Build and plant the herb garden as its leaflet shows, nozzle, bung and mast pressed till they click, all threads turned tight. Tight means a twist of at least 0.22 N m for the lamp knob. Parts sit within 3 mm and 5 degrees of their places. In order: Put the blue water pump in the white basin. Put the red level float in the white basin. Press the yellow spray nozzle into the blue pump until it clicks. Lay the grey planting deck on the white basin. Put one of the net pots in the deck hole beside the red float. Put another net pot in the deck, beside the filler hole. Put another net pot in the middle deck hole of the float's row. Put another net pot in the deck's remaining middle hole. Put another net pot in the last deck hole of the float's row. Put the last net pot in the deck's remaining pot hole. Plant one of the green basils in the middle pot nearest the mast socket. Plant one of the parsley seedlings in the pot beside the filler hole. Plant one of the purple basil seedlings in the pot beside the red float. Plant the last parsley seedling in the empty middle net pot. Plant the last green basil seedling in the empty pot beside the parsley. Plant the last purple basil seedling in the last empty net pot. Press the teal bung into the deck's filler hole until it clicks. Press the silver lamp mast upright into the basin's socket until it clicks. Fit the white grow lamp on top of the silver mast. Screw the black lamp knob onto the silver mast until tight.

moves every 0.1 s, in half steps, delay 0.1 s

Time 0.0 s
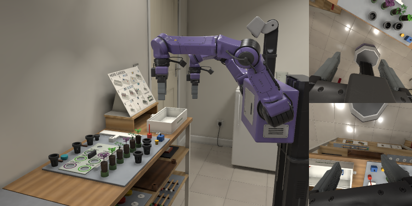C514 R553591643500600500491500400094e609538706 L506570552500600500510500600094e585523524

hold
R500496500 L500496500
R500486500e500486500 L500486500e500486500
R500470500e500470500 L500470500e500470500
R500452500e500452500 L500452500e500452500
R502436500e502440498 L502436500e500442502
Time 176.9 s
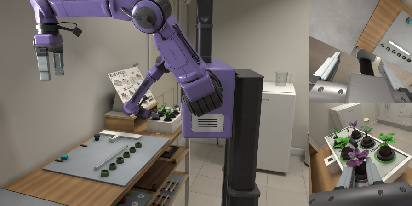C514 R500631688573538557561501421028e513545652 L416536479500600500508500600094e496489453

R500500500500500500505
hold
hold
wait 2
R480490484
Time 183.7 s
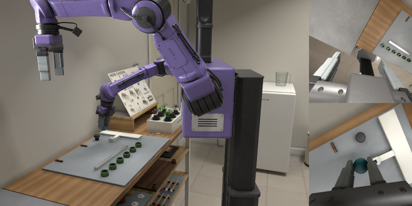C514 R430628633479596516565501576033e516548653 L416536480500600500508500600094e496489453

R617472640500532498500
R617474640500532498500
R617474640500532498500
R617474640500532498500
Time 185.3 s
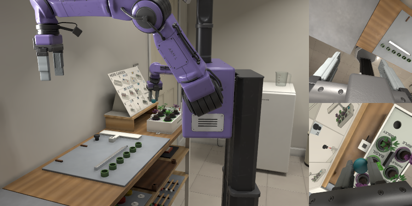C514 R498611713493597524596501527033e571560653 L416537479500600500508500600094e496489453

R617480638502520500500
R613502634502518500500
R604534623502516500500
R577580593502512500500
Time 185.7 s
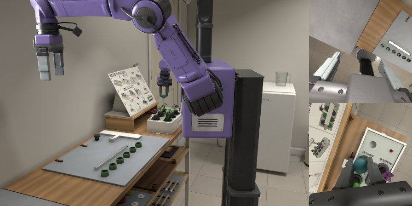C514 R517610736495597524599501516033e568560654 L416536479500600500508500600094e496489453

R550616560e465516509
R525624530
R511608513
R502570504
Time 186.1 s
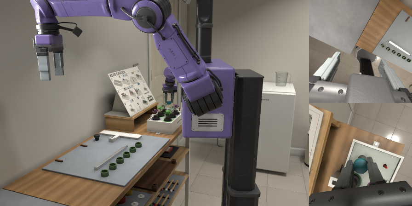C514 R523627743496597525599501513033e563562655 L416536480500600500508500600094e496489453

hold
hold
hold
hold
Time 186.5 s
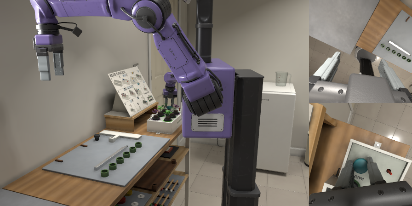C514 R523632743496597526599501513033e562562656 L416536479500600500508500600094e496489453

hold
R500502500
R502506500
R502510500502500500500
R502514500
R502516500
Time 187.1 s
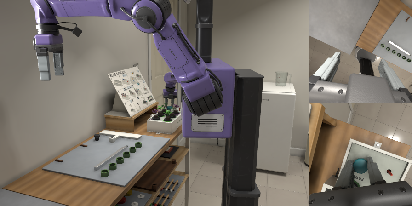C514 R523633743496597526599501513033e562562656 L416536479500600500508500600094e496489453

R500516500
R500516500
R500516500
R500516500
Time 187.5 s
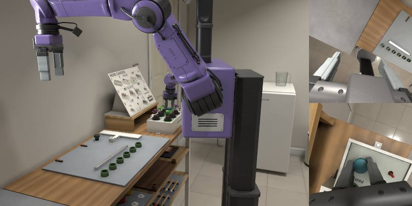C514 R523635743496596527599501513033e562562656 L416536479500600500508500600094e496489453

R502520500500500498500
R502524500
R502530500
R502534500
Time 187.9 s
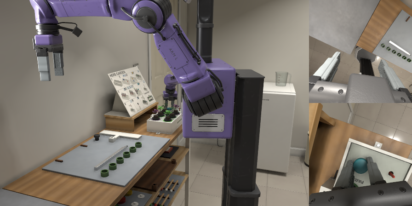C514 R523635743496596528599501513033e561562656 L417537478500600500508500600094e496489453

R500506504498500500500
R500506502
hold
hold
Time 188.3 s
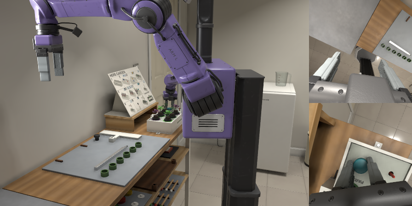C514 R523635743496596527599501513033e561562656 L416537479500600500508500600094e496489453

hold
hold
R500502502
hold
hold
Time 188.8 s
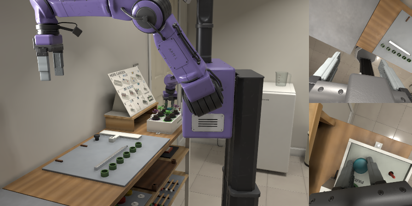C514 R523635744496596527599501513033e561562656 L416537479500600500508500600094e496489453

hold
R500502500500500500513
hold
hold
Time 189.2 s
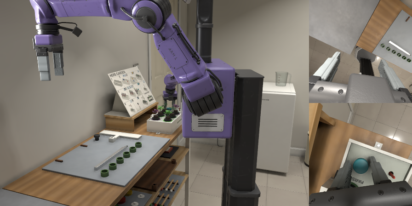C514 R523636744496596527599501513046e561562656 L416536479500600500508500600094e496489453

hold
hold
hold
hold
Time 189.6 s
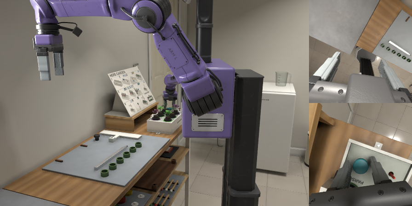C514 R523636744496596527599501513046e561562656 L416536479500600500508500600094e496489453

hold
R500478500500500498500
R500450496
R499406492
R494374480498500498500
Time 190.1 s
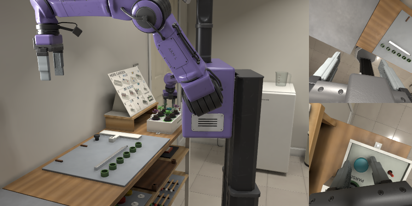C514 R523630743496596527599500513046e563561655 L416536480500600500508500600094e496489453

R479374446494504499500
R459394405492506499500e553494483
R442436367488510497500e554500479
R432470346484512497500e545502482
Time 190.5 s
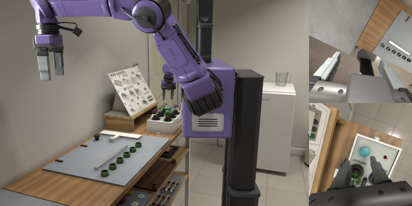C514 R518613733497597524599501510046e571560653 L416536479500600500508500600094e496489453

R426498332480514496500
R424512328476516498485
R422518324474516498500
R423518322472518499500
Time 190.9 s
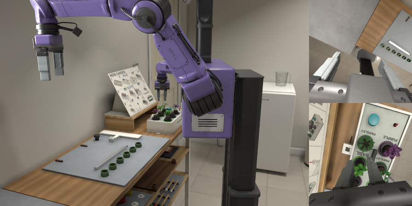C514 R507613708499599514600500503031e575559651 L416536479500600500508500600094e496489453

R421518322470518499500
R421518320468520499500
R421520320468520501500
R421520320466520501500
